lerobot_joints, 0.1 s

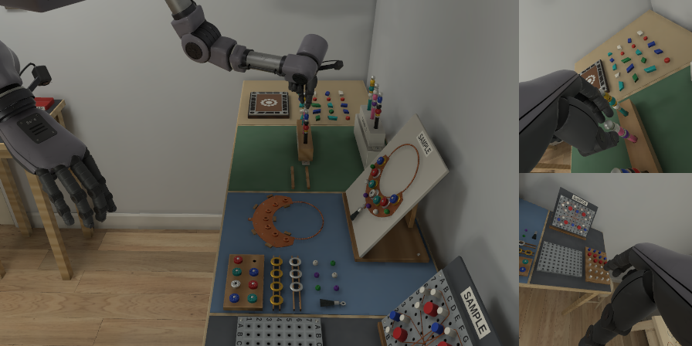R joints -17 71 133 38 -62 46, 431 -399 373, 0 0 -100, 100 0 0, 96, tips 15 -12 123, 26 105 124, 5 106 125, -16 106 122, -40 102 103. L joints 14 15 74 -17 -108 118, 403 485 158, 1 0 -100, 60 -80 1, 21, tips 15 -29 124, 22 -65 126, 5 -65 125, -11 -40 66, -27 -37 60. Torso joints 783. Base. Camera 942 -742 777, -42 72 -55, 87 49 -1
{"right_j1.pos": -17.4, "right_j2.pos": 70.6, "right_j3.pos": 132.7, "right_j4.pos": 38.3, "right_j5.pos": -62.2, "right_j6.pos": 46.3, "right_grip.pos": 100, "right_thumb_x.pos": 15.0, "right_thumb_y.pos": -12.0, "right_thumb_z.pos": 123.1, "right_index_x.pos": 25.9, "right_index_y.pos": 105.4, "right_index_z.pos": 124.4, "right_middle_x.pos": 5.0, "right_middle_y.pos": 106.3, "right_middle_z.pos": 125.3, "right_ring_x.pos": -16.1, "right_ring_y.pos": 106.2, "right_ring_z.pos": 121.7, "right_little_x.pos": -39.7, "right_little_y.pos": 102.0, "right_little_z.pos": 103.2, "left_j1.pos": 13.7, "left_j2.pos": 14.9, "left_j3.pos": 74.4, "left_j4.pos": -17.3, "left_j5.pos": -107.6, "left_j6.pos": 118.3, "left_grip.pos": 22, "left_thumb_x.pos": 15.1, "left_thumb_y.pos": -28.6, "left_thumb_z.pos": 124.4, "left_index_x.pos": 22.1, "left_index_y.pos": -65.4, "left_index_z.pos": 125.9, "left_middle_x.pos": 5.0, "left_middle_y.pos": -64.8, "left_middle_z.pos": 125.2, "left_ring_x.pos": -11.3, "left_ring_y.pos": -40.1, "left_ring_z.pos": 66.0, "left_little_x.pos": -27.0, "left_little_y.pos": -37.5, "left_little_z.pos": 59.5, "t1.pos": 783.2, "forward.pos": 0.0, "left.pos": 0.0, "turn_left.pos": 0.0}

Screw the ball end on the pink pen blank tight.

{"right_j1.pos": -18.1, "right_j2.pos": 71.8, "right_j3.pos": 132.7, "right_j4.pos": 38.4, "right_j5.pos": -61.3, "right_j6.pos": 47.2, "right_grip.pos": 100, "right_thumb_x.pos": 15.0, "right_thumb_y.pos": -12.0, "right_thumb_z.pos": 123.1, "right_index_x.pos": 25.9, "right_index_y.pos": 105.4, "right_index_z.pos": 124.4, "right_middle_x.pos": 5.0, "right_middle_y.pos": 106.3, "right_middle_z.pos": 125.3, "right_ring_x.pos": -16.1, "right_ring_y.pos": 106.2, "right_ring_z.pos": 121.8, "right_little_x.pos": -39.7, "right_little_y.pos": 102.0, "right_little_z.pos": 103.2, "left_j1.pos": 17.1, "left_j2.pos": 15.3, "left_j3.pos": 70.0, "left_j4.pos": -14.1, "left_j5.pos": -112.0, "left_j6.pos": 127.0, "left_grip.pos": 23, "left_thumb_x.pos": 15.0, "left_thumb_y.pos": -28.8, "left_thumb_z.pos": 124.4, "left_index_x.pos": 21.7, "left_index_y.pos": -65.4, "left_index_z.pos": 125.9, "left_middle_x.pos": 5.0, "left_middle_y.pos": -64.8, "left_middle_z.pos": 125.2, "left_ring_x.pos": -11.3, "left_ring_y.pos": -40.5, "left_ring_z.pos": 65.9, "left_little_x.pos": -27.3, "left_little_y.pos": -37.4, "left_little_z.pos": 59.6, "t1.pos": 783.2, "forward.pos": 0.0, "left.pos": 0.0, "turn_left.pos": 0.0}
